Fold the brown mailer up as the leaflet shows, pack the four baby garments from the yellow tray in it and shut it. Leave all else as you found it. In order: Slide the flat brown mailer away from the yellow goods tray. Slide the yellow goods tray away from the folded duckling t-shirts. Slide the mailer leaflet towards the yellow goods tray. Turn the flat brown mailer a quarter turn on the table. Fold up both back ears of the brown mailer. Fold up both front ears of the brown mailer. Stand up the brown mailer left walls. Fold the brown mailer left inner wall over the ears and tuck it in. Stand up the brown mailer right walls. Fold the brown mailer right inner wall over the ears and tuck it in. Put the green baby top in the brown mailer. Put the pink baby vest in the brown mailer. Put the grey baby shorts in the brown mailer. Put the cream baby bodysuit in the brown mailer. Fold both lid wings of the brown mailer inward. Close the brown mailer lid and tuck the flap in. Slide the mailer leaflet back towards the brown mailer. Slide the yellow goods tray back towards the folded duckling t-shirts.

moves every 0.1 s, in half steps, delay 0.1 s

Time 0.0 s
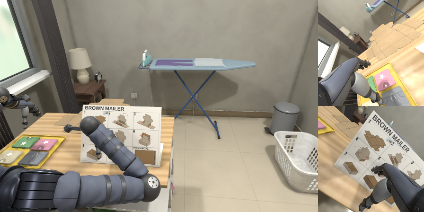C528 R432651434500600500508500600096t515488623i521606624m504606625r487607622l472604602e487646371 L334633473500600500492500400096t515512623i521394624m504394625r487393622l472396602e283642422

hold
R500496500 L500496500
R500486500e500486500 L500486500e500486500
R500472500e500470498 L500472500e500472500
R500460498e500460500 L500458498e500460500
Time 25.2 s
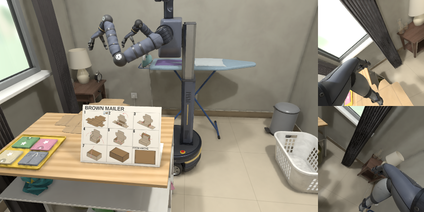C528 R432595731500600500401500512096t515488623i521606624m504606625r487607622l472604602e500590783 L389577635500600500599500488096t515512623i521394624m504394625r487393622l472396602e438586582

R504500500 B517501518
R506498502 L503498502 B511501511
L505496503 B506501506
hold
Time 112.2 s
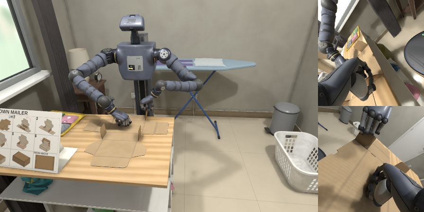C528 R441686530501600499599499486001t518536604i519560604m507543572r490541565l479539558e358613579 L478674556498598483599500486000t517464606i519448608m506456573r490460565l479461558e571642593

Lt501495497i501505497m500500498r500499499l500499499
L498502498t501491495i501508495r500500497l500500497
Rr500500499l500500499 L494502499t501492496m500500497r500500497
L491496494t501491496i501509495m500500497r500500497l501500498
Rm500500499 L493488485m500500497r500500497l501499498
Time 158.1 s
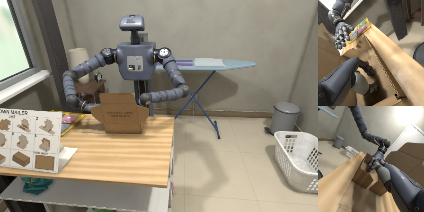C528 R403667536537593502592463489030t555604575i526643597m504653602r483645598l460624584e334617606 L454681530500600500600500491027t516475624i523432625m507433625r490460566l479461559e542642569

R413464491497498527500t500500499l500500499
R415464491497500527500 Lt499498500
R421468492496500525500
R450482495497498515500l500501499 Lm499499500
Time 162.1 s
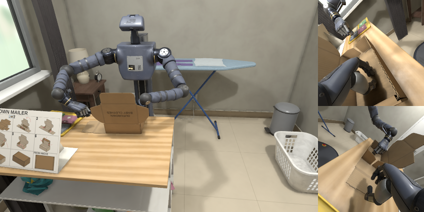C528 R376670534514599498599486491010t518530607i518565608m506544574r490540566l479539560e331612609 L454682530499600499600501491015t515466622i523437624m506435624r490459565l479461558e542642569

R495520497t500502499i500497499m501500500l500500499
R496520499t501509497i501493497m500500498r500500498l500500498 Ll500500501
R496520499t500501500i500499500m499500500r501500500l500500501
R495520497t500500501i500502502m499500501r500500501l500500501
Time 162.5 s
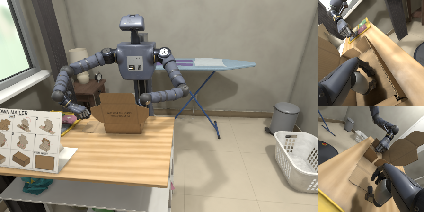C528 R375674535514599498599486491003t518533605i519559606m507543573r490540565l479539558e331614609 L454682530499600499600501491016t515466622i523437624m506435624r490459565l479461559e542642569

R495520497i499504502
R495516497
hold
hold
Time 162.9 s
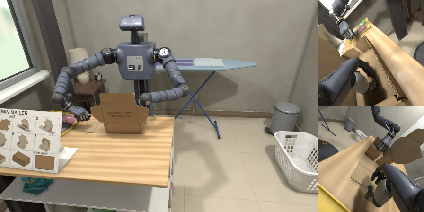C528 R374677535514599498599486491006t518532607i518562608m506543574r490540566l478539560e332615609 L454682530499600499600501491016t515466622i523437624m506435624r490459565l479461559e542642569

R500502498
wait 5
R502530498502500500500
R502554500504500499500
R506556499
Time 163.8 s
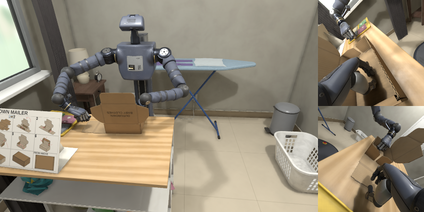C528 R374681535514599499599486491006t518532607i518562608m506543574r490540566l478539560e333618608 L454682530499600499600501491016t515466622i523437624m506435624r490459565l479461559e542642569

R509540496
R514522497
R518514497t500499501
R520512496i500502501
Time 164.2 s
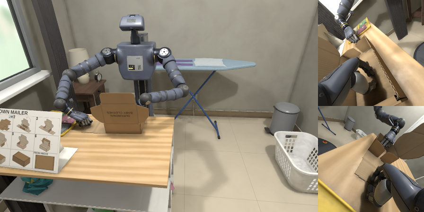C528 R376686535514599499599486491005t517532605i518561607m506543574r490540566l478539560e334620607 L454682530499600499600501491016t515467622i523437624m506435624r490459565l479461559e542642569

R518510497t500498502i499502502
R514504499t500498502i499503502
R512498498e498492498
R512490498
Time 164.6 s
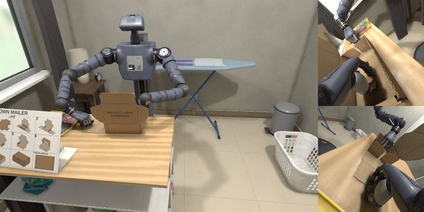C528 R378686535513599499599486491008t517530606i518563608m506543574r490540566l478539560e334620607 L454682530499600499600500491016t515467622i523437624m506435624r490459565l479461559e542642569

R512482498i500499500
R514474497
R516470497t500504498
R524466496t501505497
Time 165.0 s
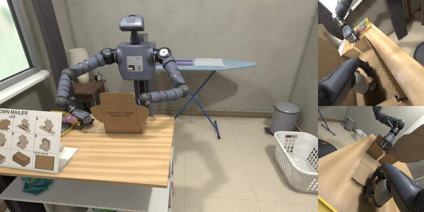C528 R379682534514599499599486491012t517527609i518563608m506543574r490540566l478539560e333618607 L453682530500600499600500491016t515467622i523437624m506435624r490459565l479461559e542642569

R531464494t501507496i500500499
R540464495t501508495
R548468493t500509495
R556476494502498498500t500510495
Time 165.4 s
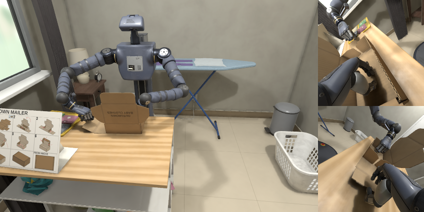C528 R384674534513599499599486490012t517527607i518563608m506543574r490540566l478539560e333614607 L454681530500600499600500491021t515471623i523436624m506434624r490459565l479461559e542642569

R560484493501498494500 Lt500500501m500500501l500500499
R562498493500500488500t501508499e510506486 Lt500499500r500500499l500499498
R557508492499500484500 Li500499501r500500498
R552514493500500480500t500499504 Lt500500501r500500498
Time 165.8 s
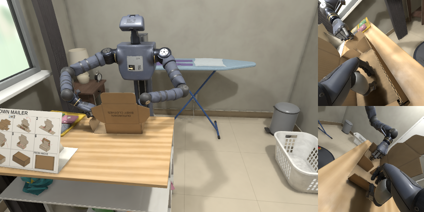C528 R396669533519598498598481491000t518538600i518563608m506543574r490540566l478539560e335615604 L454681530500600499600500491021t515471623i523435624m506434625r490459564l478460558e542642569

R546522494500500478500t500496505 Lt500501501i501499501
R544534494498500478500t500493506
R544542494499500482500t500494504 Li500498500m500499500
R528548497500500490500t500495503 Lt499502500r500500501
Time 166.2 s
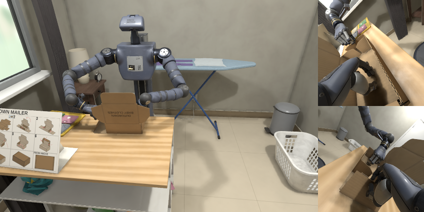C528 R405673532533594497594467492003t518536604i518563608m506543574r490540566l478539560e337621603 L454681530499600499600500491021t516471624i523436625m506434625r490459563l478460557e542642569

R508550497t500496502
R497546496500500498500t500496502e510514498 Ll501501501
R493540497i501496499 Lt500500501m500501500
R493528497t500498502i501495497 Lt500497500i500501500r500500499l500500499
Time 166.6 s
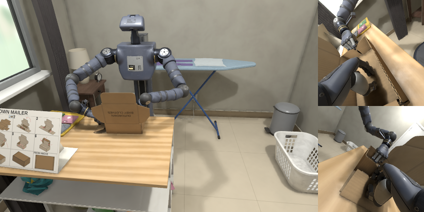C528 R409681532538593497592462492006t518534604i517568610m506543574r490540566l478539560e341627602 L454681530499600499600501491021t515471623i523435624m506434625r490459564l479460557e542642569

R491518497502500502500t500501501i501492495m500500498r500500498l501500498 Lt500496500m500502499r500500497l500500497
R487486498503500508500i501495497m500500497r500500497
R480450500503500514500m500500497l501500497 Lt500498500m500501500r500500497l501499498
R469418499501500518500t501500500i500497500m500500497r500500497 Lt500499500i500500501r500499498
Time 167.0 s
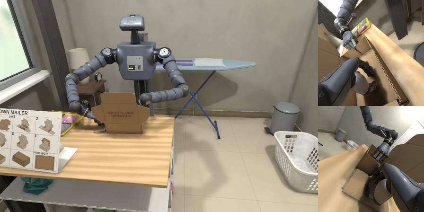C528 R408681532534594498594466492000t518537604i518562606m506543572r490540565l479539558e340625602 L454681530500600499600500491020t515470623i523435624m506435624r490460561l479461555e542642569

R462410501502500520500t500495502i499503503m500500502r500500502l500500502 Lm500499501l500499499
R456424506503500514500m500500502r500500502l500500502e474448515 Lt500500501r500499500
R453440511e477460518 Li500498500m500498500r500500501l500500501
R451448511500500502500m500500502r500500501l500500501e478470524 Lt500501500r500500502l500501502
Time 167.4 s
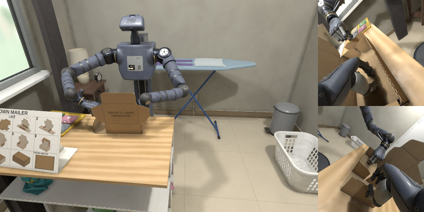C528 R398662534522598498597478491006t518532606i518563608m506543572r490540565l479539559e333612605 L454681530499600500600501491021t515471623i523436625m506435625r490459560l478460554e542642569

R457454510500500502500e482476524 Lm500499500r500501502
R474474505i500500499 Lt500502501r500500502l500501502
R492492499 Lt500499501i500499501m500501501
Lt500494500i500501501m500502500r500500499l501499499
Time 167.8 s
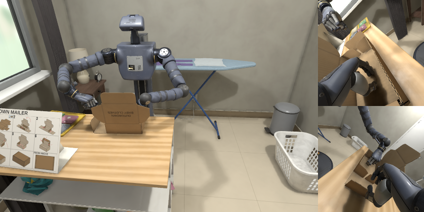C528 R391654536521598498597479491007t518531607i518563608m506543574r490540566l478539559e330608609 L454681530500600499600500491021t515471623i523435624m506434624r490459562l478461557e542642569

Li500502500m500503499r500500497l501499498
Ri500500501 Lt500497500i500501500m500501500l501499498
Rt500497504i499504506m500500504 Lt500497499r499500497l500500498
Rt500487513i498516515m499504521 Lr499499498
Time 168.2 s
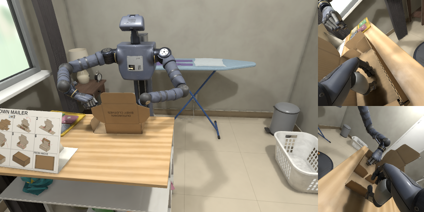C528 R391654536521598498597479491007t518531607i518564608m506543574r490540566l478539559e330608609 L454681530500600499600500491020t516470624i523435625m506436624r490459560l479460555e542642569

Rt500472517i502531516m498526543 Ll500499498
Rt499463512i503535509m499550545
Rt498473504i506523501m500557527
Rt497484498i505507499m502534509
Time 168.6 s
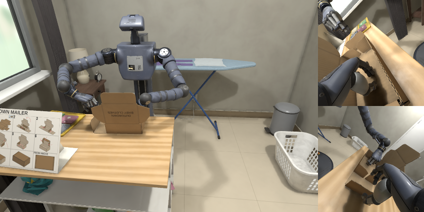C528 R391654536521598498597479491076t517498625i519601626m504578623r490540566l478539559e330608609 L454681530499600500600501491020t515471623i523436625m506436625r490458558l478459553e542642569

Rt498493498i504502499m502518499
Rm501507499
Ri501506498
Lt500498500i500499500m500499500
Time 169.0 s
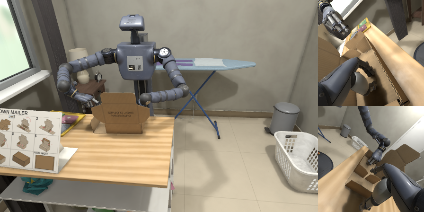C528 R391654536521598498597479491096t515488623i523601626m506605625r490540566l478539559e330608609 L454681530499600500600501491020t515471623i523436625m506436625r490458558l478459553e542642569

Rt500502501i500502499m500498500 Lt500499500r500500501l500501501
R499504496t500515502i500493500m500490500 Lt500500501m500498500r500500502l501501502
R499508496t500517502i500490500m500487501 Lt500501501i500499501r500501503l501501503
R501510496m500487500 Lr500501503
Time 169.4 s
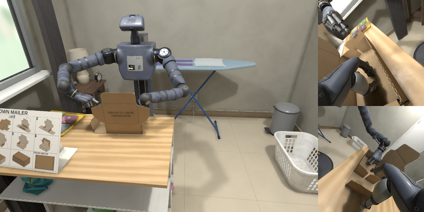C528 R391654536521598498597479491087t515496625i523597626m506600625r490540566l478539559e331609608 L454681530500600499600500491021t516470623i523435624m506435625r490458560l479460554e542642569

R502510498t500509499i500491499m500488500 Li500498501l500501502
R502508498t500509500i500489500m500488500 Lt500502501r500500502
R502508498t500512500i500489500m500488500 Ll500500502
R503510495t500512500i500488500m500488500 Lr500500502
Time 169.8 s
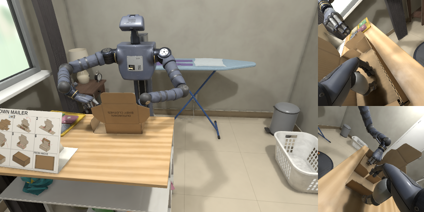C528 R391656536521598498597479491063t515508624i523586625m506586625r490540566l478539559e331609608 L454681530500600500600500491021t515471623i523436625m506434625r490459562l478461556e542642569

R503510495t500510500i500488500m500489500
R502510498t500503500i500495500m500495500 Lm500499501
R502510498t500502500i500496500m500496500
R501508496t500502499 Lr500500501
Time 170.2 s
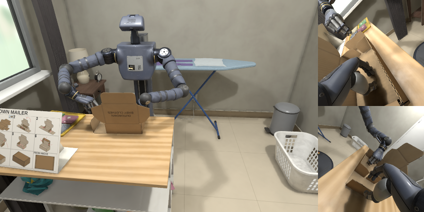C528 R392657536521598498597479491037t515520625i523573626m506572625r490540566l478539559e331610608 L454681530500600500600500491021t515471623i523436625m506434625r490459564l478460558e542642569

R501508496t501512497i500493498m500494498r500501498l501500499 Ll501501501
R504510497t500504499i500497499m500498499r500501500l501500500
R504510497t501510498i500495499m500495498r500501498l500500498 Lm500499500
R501508496t500495501i500503501m500503501r500500501l500500501
